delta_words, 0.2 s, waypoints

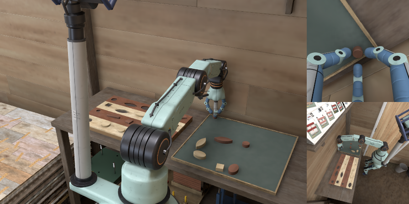R 287 860 1463, 3 100 4, 14 -5 99, 29, tips 0 -22 146, 19 11 146, -19 11 146. Base. Camera 904, -1 48 88, 100 3 0

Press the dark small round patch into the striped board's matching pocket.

R down 12 tipaway 0 open 1t500500500i500500500m500501500
